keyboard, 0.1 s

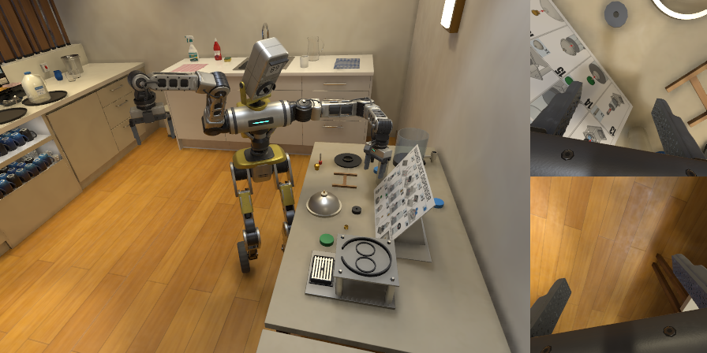R -438 479 1030, 0 100 0, 96 0 29, 110. L 414 769 1151, -9 100 -4, -45 0 89, 76. Base. Camera 941, -4 55 83, 100 8 0

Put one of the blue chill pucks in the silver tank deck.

B -13 0 1.4
